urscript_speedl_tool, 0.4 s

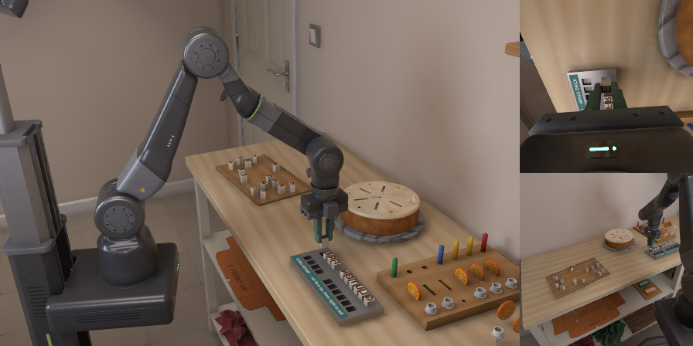R 134 731 1178, 0 100 1, 93 0 36, 19. Base. Camera 802, -2 42 91, 100 4 0

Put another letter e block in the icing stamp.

speedl(in_tool([-0.005, 0.001, 0.008, 0.00, 0.00, 0.00]), a=5)
rq_move(227)
set_base([0.000, 0.000, 0.000])
